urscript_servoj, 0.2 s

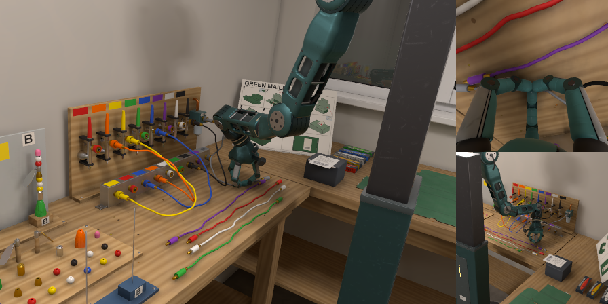R joints 22 12 72 -34 -106 -60, 353 -177 849, 0 0 -100, 82 57 0, 2, tips 0 -9 137, 7 4 137, -9 5 138. Torso joints 836. Base. Camera -167 1000 1403, 42 -85 -32, -88 -47 10
servoj([0.3908, 0.2022, 1.2594, -0.5948, -1.8421, -1.0448])
rq_move(252)
set_thumb([0.000, -0.009, 0.137])
set_index([0.007, 0.004, 0.137])
set_middle([-0.009, 0.005, 0.138])
set_torso([0.836])
set_base([0.000, 0.000, 0.0000])

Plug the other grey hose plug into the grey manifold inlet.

servoj([0.3801, 0.2785, 1.1453, -0.6004, -1.7929, -1.0507])
rq_move(255)
set_thumb([0.000, 0.003, 0.129])
set_index([-0.007, -0.004, 0.125])
set_middle([0.007, -0.004, 0.126])
set_base([0.000, 0.000, 0.0004])
